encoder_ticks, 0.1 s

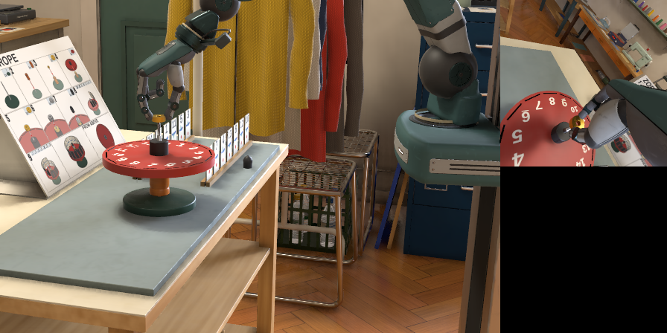R joints -17 21 103 18 1, 617 184 193, 1 1 -100, 96 28 1, 10, tips 15 30 124, 15 65 125, 6 44 64. Torso joints 600. Camera 363 1689 541, 5 -96 -28, -100 -6 2
1858,2285,3222,2256,2058,10,15,30,124,15,65,125,6,44,64,600

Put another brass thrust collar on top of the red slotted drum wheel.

1858,2287,3238,2231,2063,0,15,37,122,16,59,124,6,44,63,600
